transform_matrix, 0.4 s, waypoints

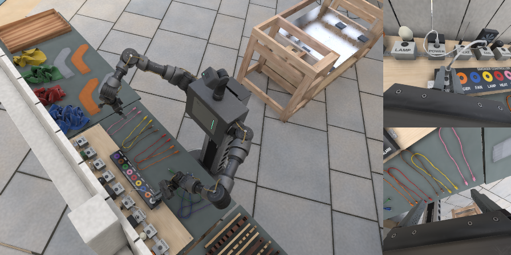R 466 -428 245, -34 6 -94, -18 -98 0, 110. L 613 149 105, 81 -18 -57, -22 -98 0, 12. Base. Camera 923 640 1745, -41 -38 -83, -77 63 9
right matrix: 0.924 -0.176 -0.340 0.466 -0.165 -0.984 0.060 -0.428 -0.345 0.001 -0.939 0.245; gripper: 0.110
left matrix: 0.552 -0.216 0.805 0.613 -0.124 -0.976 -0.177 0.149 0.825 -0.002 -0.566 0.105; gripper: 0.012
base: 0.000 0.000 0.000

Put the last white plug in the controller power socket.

right matrix: 0.924 -0.175 -0.340 0.465 -0.165 -0.984 0.060 -0.429 -0.345 0.000 -0.939 0.245
left matrix: 0.551 -0.224 0.804 0.613 -0.129 -0.974 -0.184 0.147 0.825 -0.002 -0.566 0.102; gripper: 0.000
